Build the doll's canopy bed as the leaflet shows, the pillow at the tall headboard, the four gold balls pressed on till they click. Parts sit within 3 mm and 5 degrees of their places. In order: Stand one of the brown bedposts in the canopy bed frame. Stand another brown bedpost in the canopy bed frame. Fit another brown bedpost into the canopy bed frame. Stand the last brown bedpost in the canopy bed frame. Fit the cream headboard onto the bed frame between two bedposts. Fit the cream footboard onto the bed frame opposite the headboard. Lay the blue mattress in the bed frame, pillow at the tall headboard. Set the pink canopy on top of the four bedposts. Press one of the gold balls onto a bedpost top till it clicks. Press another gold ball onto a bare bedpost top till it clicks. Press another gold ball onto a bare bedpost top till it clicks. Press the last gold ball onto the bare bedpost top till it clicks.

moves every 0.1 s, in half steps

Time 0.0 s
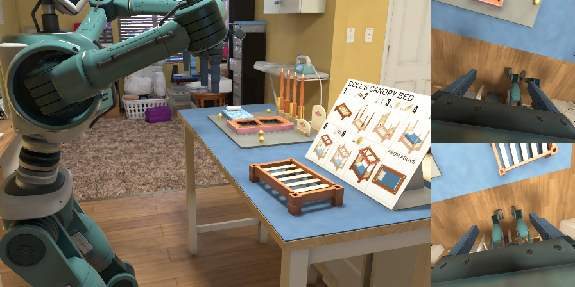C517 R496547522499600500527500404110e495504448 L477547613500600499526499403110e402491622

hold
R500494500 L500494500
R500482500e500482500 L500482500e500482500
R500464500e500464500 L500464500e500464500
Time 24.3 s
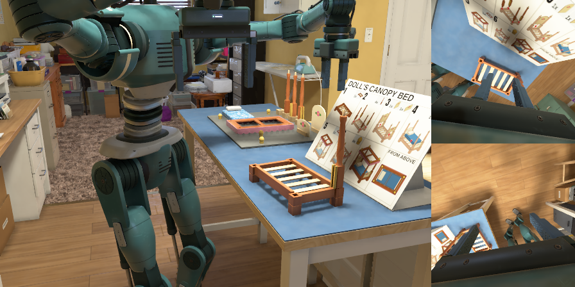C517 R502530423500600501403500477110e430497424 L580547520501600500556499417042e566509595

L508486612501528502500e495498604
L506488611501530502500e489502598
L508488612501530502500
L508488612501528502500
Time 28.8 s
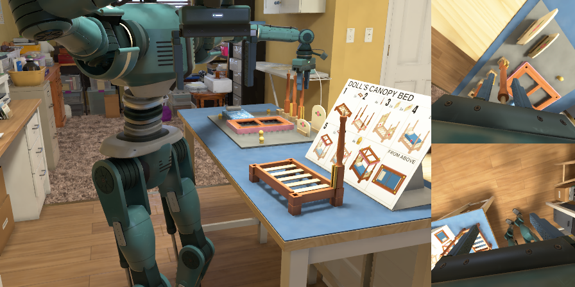C517 R502529423500600501403500477110e430497424 L593574676501600499429500429034e518513670

L500500500500500500466
hold
hold
hold
hold
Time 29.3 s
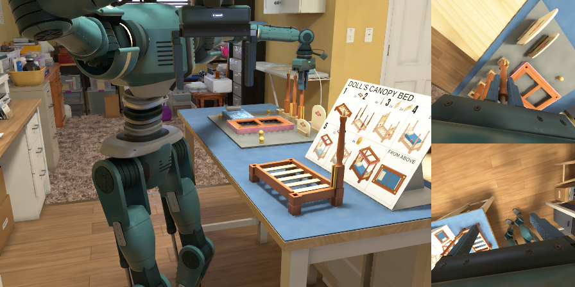C517 R502529423500600501403500477110e430497424 L593574676501600499429500429016e518513670

L500476500
L501452498
L499440496
L497440487500496500500
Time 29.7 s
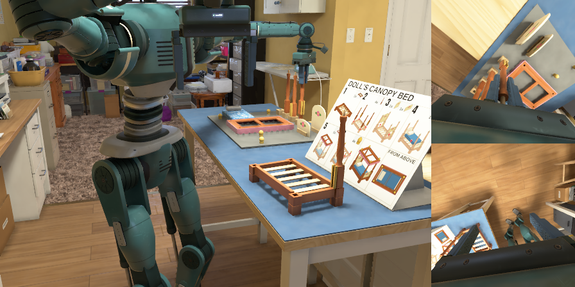C517 R502529423500600501403500477110e430497424 L593566675501600499429500429016e518513670

L491444456500488500500
L483448423500480500500
L479452406500476500500e493506504
L480452402500474500500
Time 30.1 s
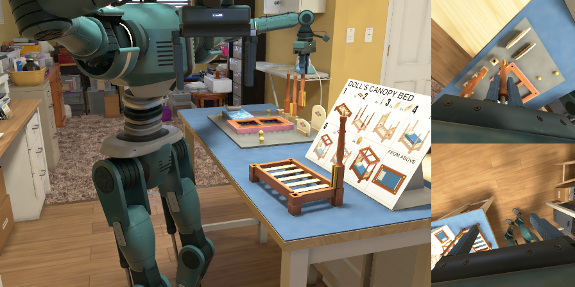C517 R502529423500600501403500477110e430497424 L590555662501600500439501421016e516513671

L480454402500474500500
L480456402499476502500
L479460399498476501500
L478468395498474501500
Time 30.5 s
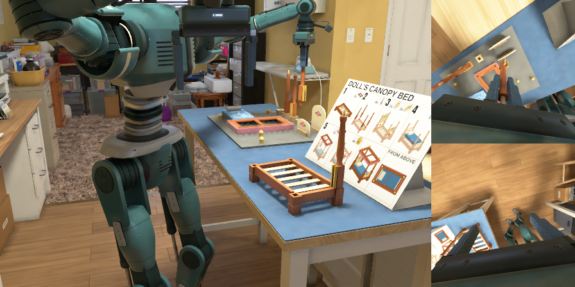C517 R502529423500600501403500477110e430497424 L586545641501600500454501411016e519513669

L479484393498474499500
L479498391498474499500
L477506391499474502500
L477510391499474502500
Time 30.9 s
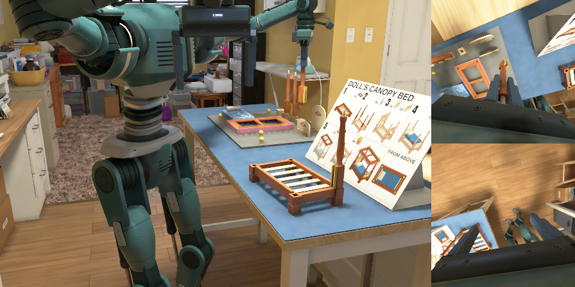C517 R502529423500600500403500477110e430497424 L581544618501600501472501404016e527513666

L477512391498476499500
L477512392498476499500
L479510393498474499500
L479510391498474499500e562498446
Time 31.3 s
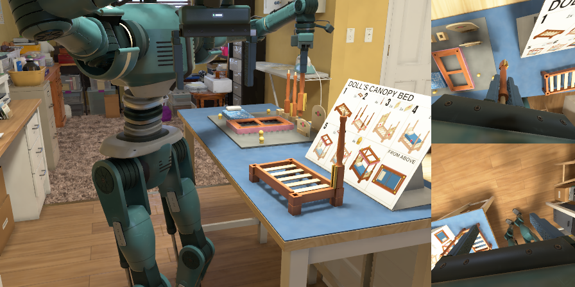C517 R502529423500600500403500477110e430497424 L575546596501600501490501400016e539514657

Re498494501 L477510392498474499500e563494440
L477510392500474500500e561494435
L477510392500476500500e561498425
L479510393498476501500e557500418
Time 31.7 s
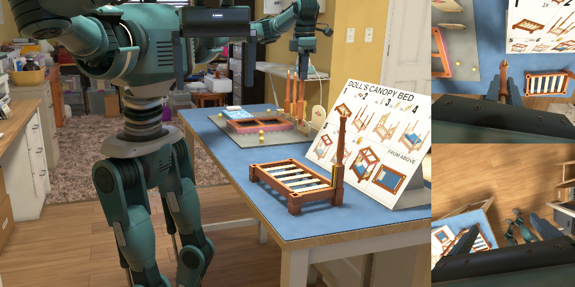C517 R502529423500600500403500477110e430496425 L570548573501600501509501400016e552513643

L479512393498474499500
L476510394498474499500
L477510392498476499500
L479510393498476499500
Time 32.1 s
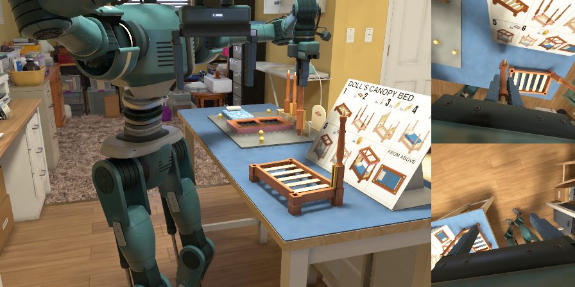C517 R502529423500600500403500477110e430496425 L565550550501600501527500404016e562513623

L479512393500474500500
L478510395500474500500
L476510394498476499500
L477510392498476499500e502496397
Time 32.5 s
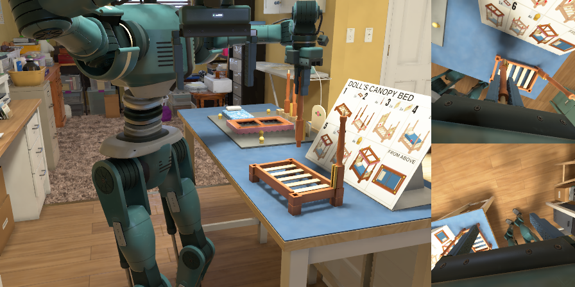C517 R502529423500600500403500477110e430496425 L560553527500600501544501410016e566513600

Re501506498 L477512392498474499500e494492397
L479510393498476499500
L479510393498476499500
L479508393499474498500
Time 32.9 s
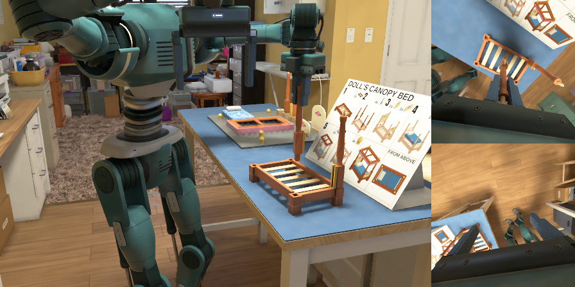C517 R502529423500600501403500477110e430497424 L555555504500600501560501420016e563513577

L478510395499474498500
L479510393498476499500
L481510394498476499500
L481510400498478499500e439490409
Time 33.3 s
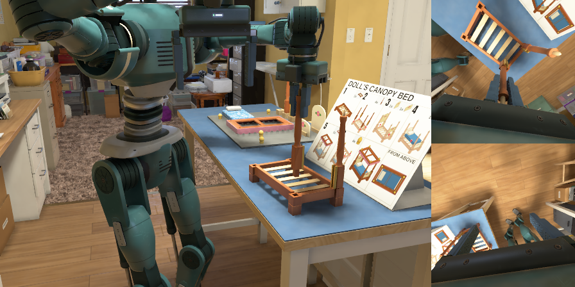C517 R502529423500600500403500477110e430497424 L550557482500600501574501433016e553513555

L487506439499486498500
L497500479
hold
hold
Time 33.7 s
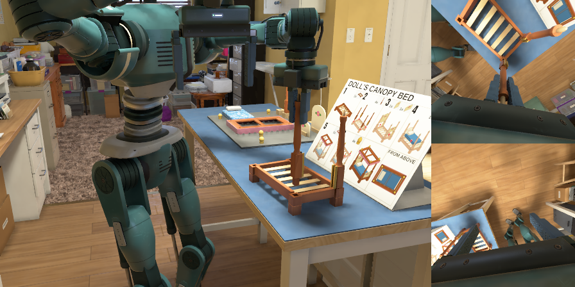C517 R502529423500600501403500477110e430497424 L548558474501600501578500438016e548511548

hold
hold
L499514498
L499526498
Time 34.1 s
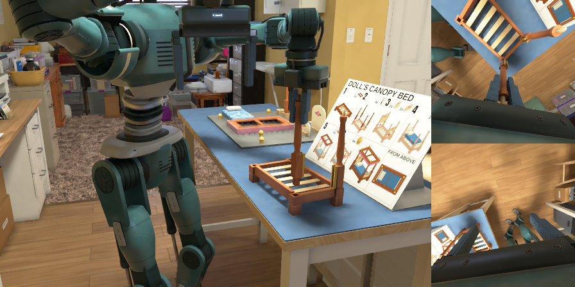C517 R502529423500600501403500477110e430497424 L548559474500600501578500437016e548512548

L499528498
L500522500
L500520500
L500518500
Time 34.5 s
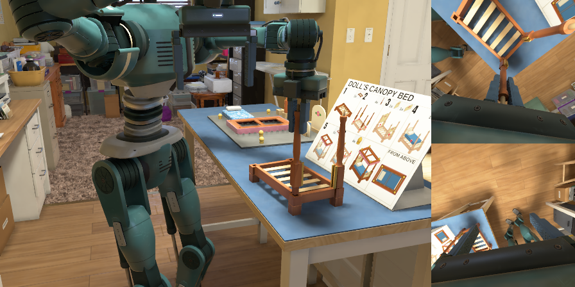C517 R502529423500600501403500477110e430497424 L548565473500600501578500437016e548515548

L500512500
hold
hold
hold
L500508500
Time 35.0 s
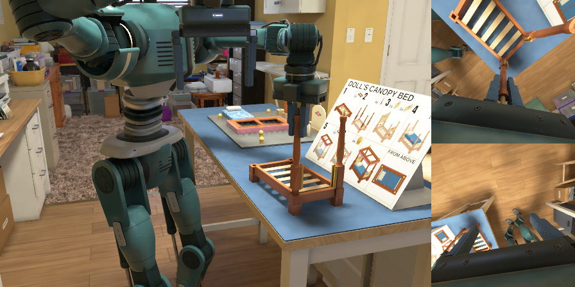C517 R502529423500600501403500477110e430497424 L548566473500600501578500437016e548516548

L500518500
L500524500
L500522500
L500514500
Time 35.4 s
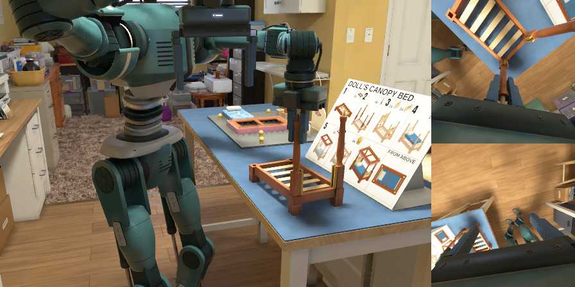C517 R502529423500600501403500477110e430497424 L548570473501600501578500437016e548518548

hold
hold
hold
L500504500499500502518
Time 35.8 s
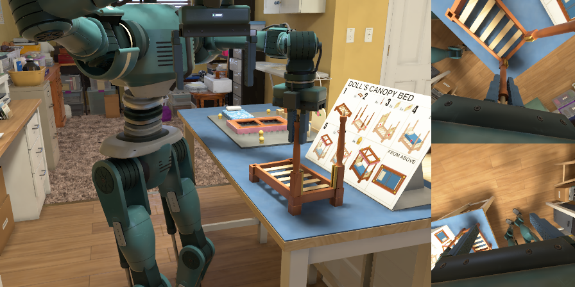C517 R502529423500600501403500477110e430497424 L548570473501600500578500437017e548518548

L500496500
L500462500500500500500
L498426501
L499410504
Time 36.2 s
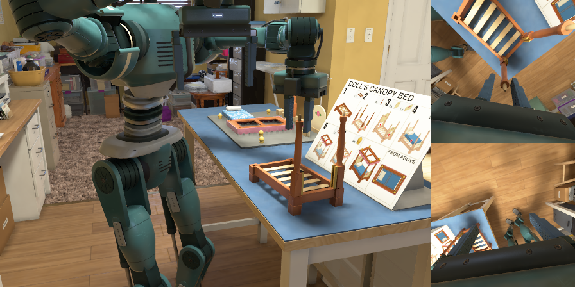C517 R502529423500600501403500477110e430497424 L548560473500600500578500437034e548515548

L503416513500502500508e504452507
L510448548500508500500e532470544
L515478585500516500500e555494581
L519498606499520502500e560508601
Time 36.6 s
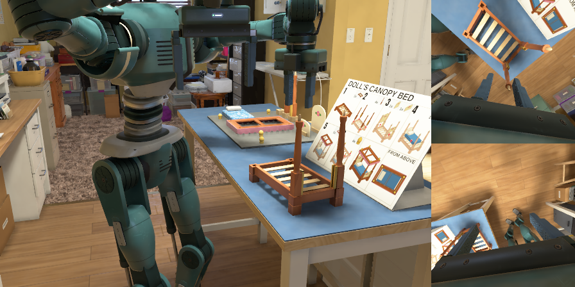C517 R502530423500600501403500477110e430497424 L550551486501600500573499431042e554508557

L520502611501520502500
L519502608502520501500
L519504608502520501500
L518504610502520501500
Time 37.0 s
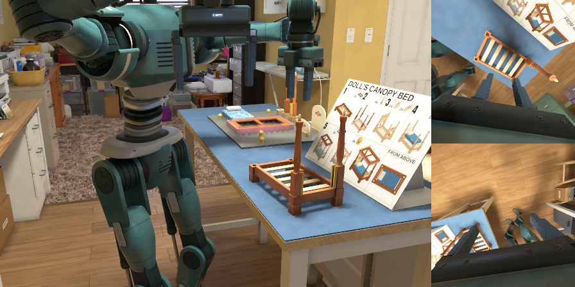C517 R502529423500600501403500477110e430497424 L554551509501600500562499422042e564511579

L518502610502520501500
L518502610501520502500
L519502608501520502500
L521504609502522501500e492500608
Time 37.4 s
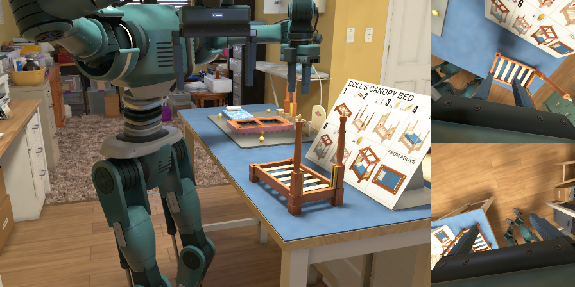C517 R502529423500600501403500477110e430497424 L559551532501600499550499413042e566513602

L519504608502522501500
L518502610502520501500
L518502610502520501500
L519500608502520501500
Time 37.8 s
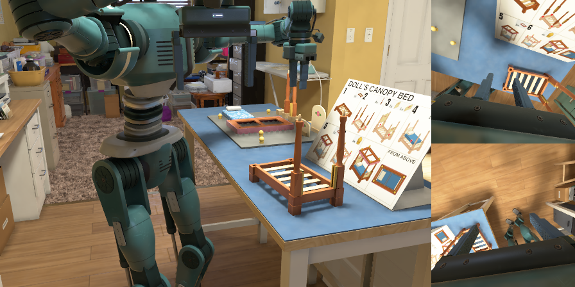C517 R502530423500600501403500477110e430497424 L563551555501600500536499407042e561514625

L519502606501520502500
L519502608501520502500
L519502608502520501500
L519500608500520500500
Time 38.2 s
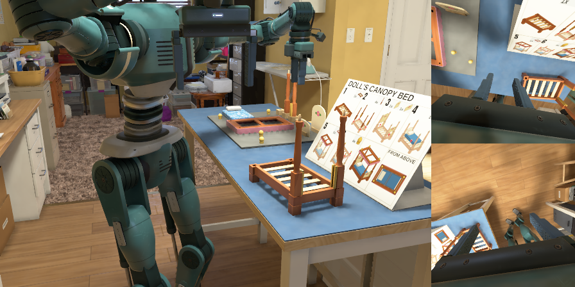C517 R502529423500600501403500477110e430497424 L567552578500600500521500402042e550515646

L519500608502520501500
L519500608502520501500
L519502606502520501500
L519502608500520500500
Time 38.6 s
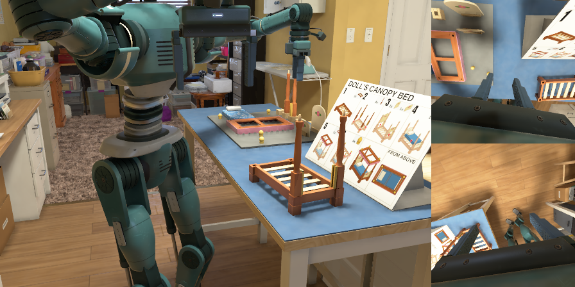C517 R502529423500600501403500477110e430497424 L572552601500600500507500400042e534513661

L519500608500520500500
L517500608502520501500e436498537
L519502606502520501500e443502528
L519502606502520501500e451504522
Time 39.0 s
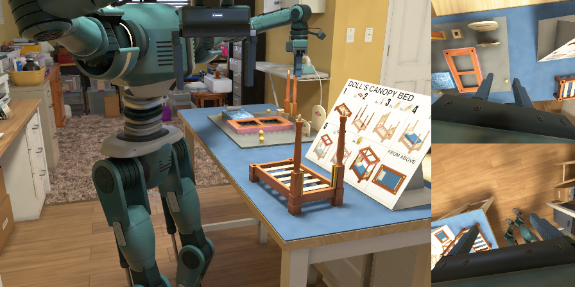C517 R502529423500600501403500477110e430497424 L576552624500600500492500400042e520513669

L519500608502520501500e454496517
L519500608500520500500e463496513
L519500608501520498500e468498510
L519502606502520499500e478498507
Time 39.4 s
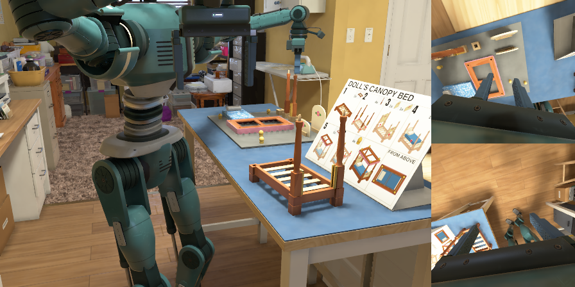C517 R502529423500600501403500477110e430497424 L580552647500600499478499403042e512512672

L518502606502520501500e489498503
L519500606502522501500e496500501
L519500608500522500500
L519502608500520500500
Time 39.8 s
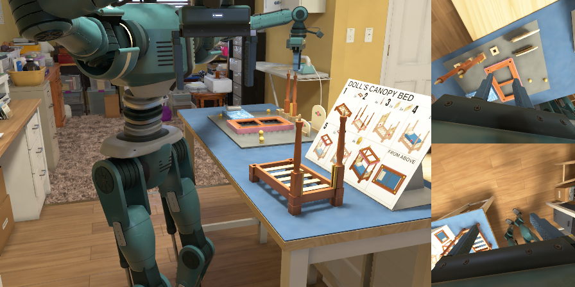C517 R502529423500600501403500477110e430497424 L584552670500600499463499407042e510512673

L521502607502520499500
L522500605502520499500
L519500600502520501500
L512500563
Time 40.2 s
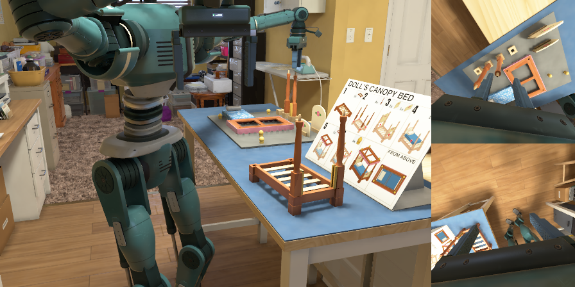C517 R502529423500600501403500477110e430497424 L588553691499600499451499413042e517512670

hold
L504498499502502499500
hold
hold
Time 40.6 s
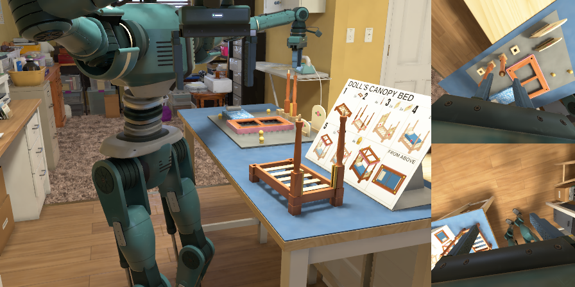C517 R502529423500600501403500477110e430497424 L589552692500600500450500414042e519512670

L500502500
hold
L499512502
L499534504498498499500
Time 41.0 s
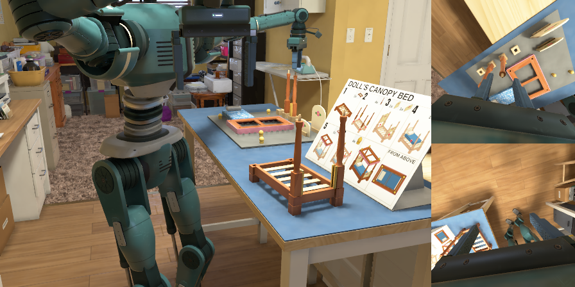C517 R502529423500600501403500477110e430497424 L589554692500600500450500413042e518512670

L499550504
L499552502
L500550500
L498548499
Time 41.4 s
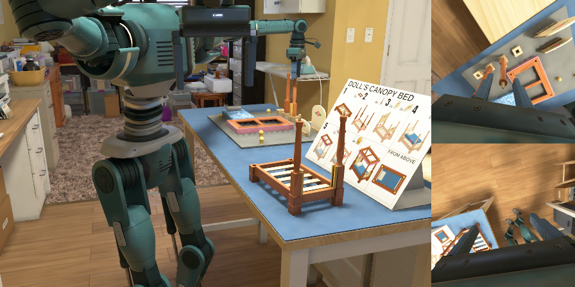C517 R502529423500600501403500477110e430497424 L589566693500600499451500413042e517512670

L500548500
L500548500
L500538500
L500518500
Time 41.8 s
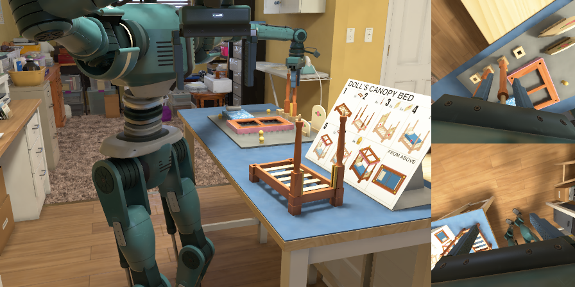C517 R502529423500600501403500477110e430497424 L589574693500600499451499413042e517512670

hold
hold
L500500500500500500460
L500500500500500500460
L500500500500500500460
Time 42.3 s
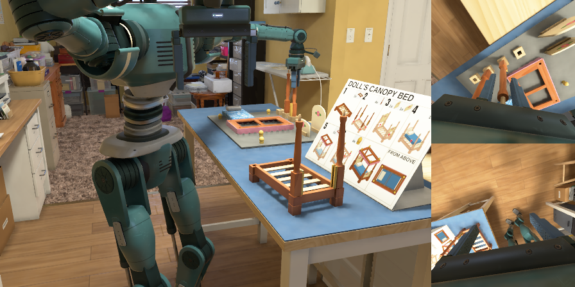C517 R502529423500600501403500477110e430497424 L589574693500600499451500413027e517512670

hold
hold
hold
hold
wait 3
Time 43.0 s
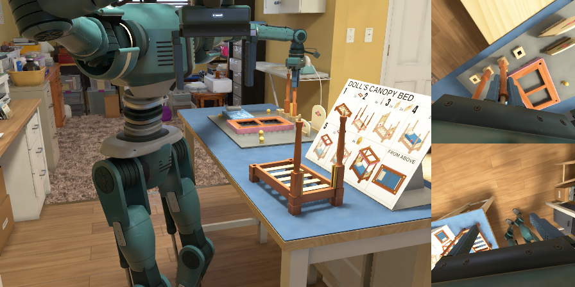C517 R502529423500600501403500477110e430497424 L589574693500600499451500413016e517512670

L500474500
L501448498
L498438491e495500503
L495440480e486506505
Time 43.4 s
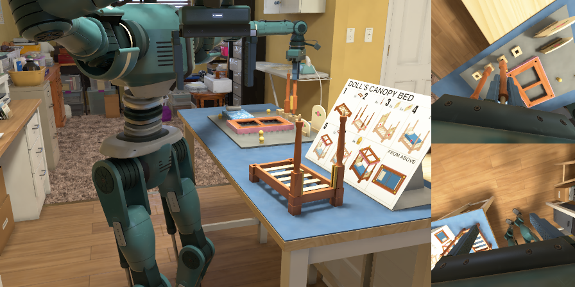C517 R502529423500600501403500477110e430497424 L588564691500600499451500413016e516512671

L491450446e478500507
L484462411500498500500e464496511
L479468393
L480468389498498499500
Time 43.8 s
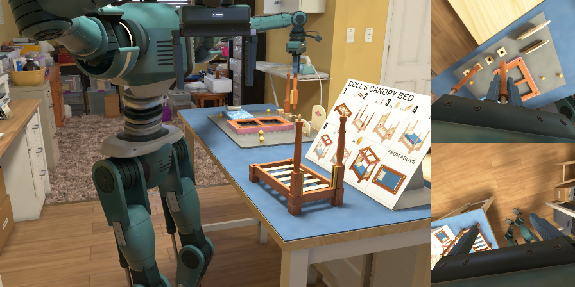C517 R502529423500600501403500477110e430496424 L585556673501600500451501413016e510512673

L480476389
L480482389498496501500
L481492385
L479500383
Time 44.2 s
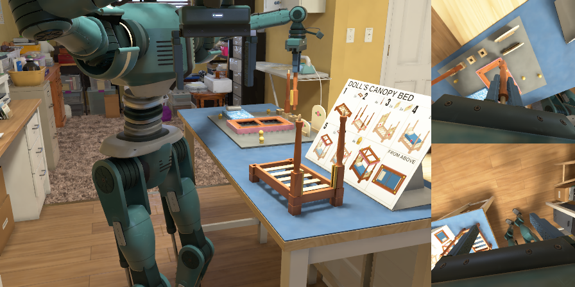C517 R502529423500600501403500477110e430497424 L580553650501600500453500412016e509511673

L479506385498498499500e520508495
L478506387
L479506385499498502500
L479506385499498502500
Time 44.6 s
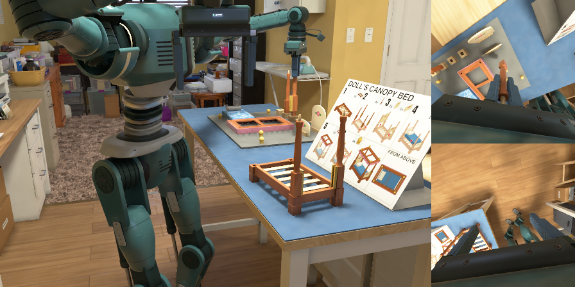C517 R502529423500600501403500477110e430497424 L575554626500600501455501411016e515512671

L479506385
L478506387498498499500
L478506387498496501500
L481506385
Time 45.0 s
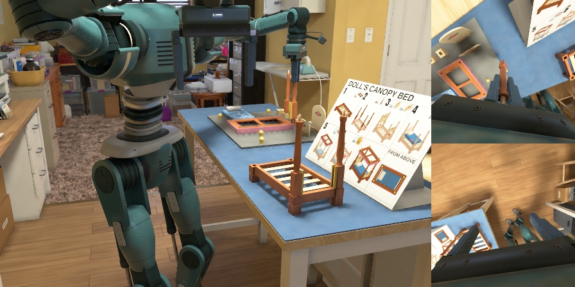C517 R502529423500600500403500477110e430497424 L570555602500600500457500410016e528513665

L480506387500498500500
L478504387500498500500
L478504387498498499500e579506430
L480504389498498499500e575504420
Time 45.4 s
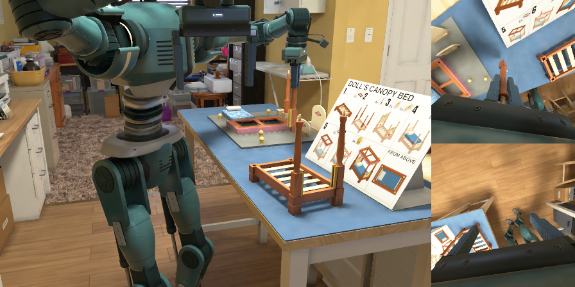C517 R502529423500600500403500477110e430497424 L565556578500600500458500409016e545515651

L480506389e571502411
L478506387500496500500
L479504385
L478504387
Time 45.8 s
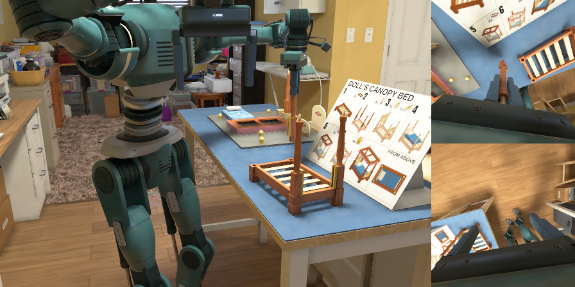C517 R502529423500600500403500477110e430497424 L561557553500600501460501409016e559516630

L478506389498498501500
L479506397
L488504435
L496500476
